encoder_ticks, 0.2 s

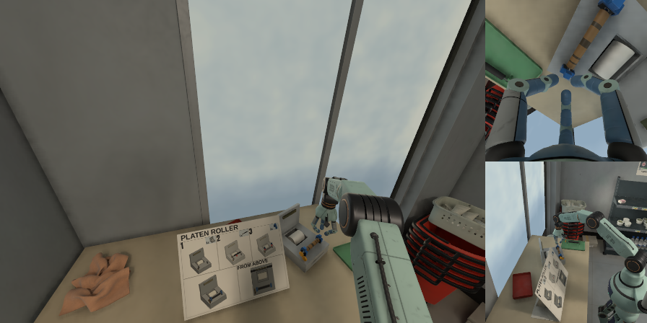R joints 31 54 57 2 65 -54, 566 -343 974, 0 0 -100, 93 37 0, 21, tips 0 -22 144, 15 9 143, -15 9 143. Torso joints 322. Base. Camera 58 187 1609, 89 -23 -39, -25 -97 0
2403,2667,2699,2073,2787,1439,21,0,-22,144,15,9,143,-15,9,143,322,0,0,2048

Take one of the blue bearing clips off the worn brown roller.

2403,2667,2700,2073,2787,1438,38,0,-27,147,24,14,147,-24,14,147,322,0,0,2048
